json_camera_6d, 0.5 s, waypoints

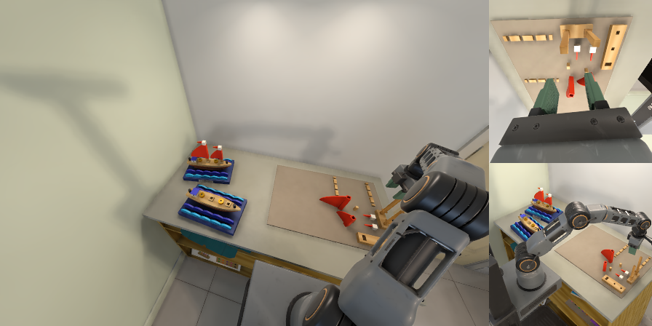R 609 112 655, -1 70 71, -10 71 -70, 46. Base. Camera 1556, 0 -70 -71
{"arm": {"position": [0.609, 0.112, 0.655], "rotation": [0.995, 0.079, -0.065, -0.101, 0.707, -0.700], "gripper": 0.046}, "base": [0.000, 0.000, 0.000]}

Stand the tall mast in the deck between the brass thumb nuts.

{"arm": {"position": [0.658, 0.124, 0.662], "rotation": [0.973, 0.164, -0.165, -0.232, 0.691, -0.684], "gripper": 0.046}, "base": [0.000, 0.000, 0.000]}
